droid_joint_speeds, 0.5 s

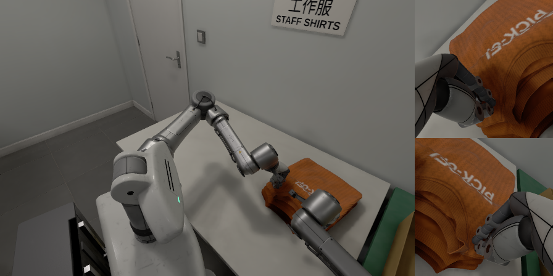R joints 67 56 -64 134 51 -92 88, 570 -135 79, -7 0 -100, 100 0 -7, 0, tips 18 49 133, 26 58 136, 6 49 133, -12 55 132. L joints 91 51 -90 129 56 -78 103, 581 63 80, -7 1 -100, -100 1 7, 0, tips 18 -48 133, 26 -57 136, 6 -52 134, -11 -55 131. Torso joints 588. Base. Camera 52 -257 792, 40 67 -63, 85 -53 -2

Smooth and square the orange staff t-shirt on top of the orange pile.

[-0.02, -0.01, -0.03, 0.03, -0.14, -0.02, 0.04, 0.66, -0.008, -0.049, 0.002, 0.002, 0.045, 0.002, 0.000, 0.044, 0.000, 0.000, 0.041, 0.000, -0.03, 0.01, -0.03, 0.05, -0.17, -0.03, 0.07, 0.56, -0.011, 0.058, 0.001, 0.001, -0.057, 0.002, 0.000, -0.055, 0.002, 0.000, -0.050, -0.001, 0.000, 0.000, 0.000, 0.000]
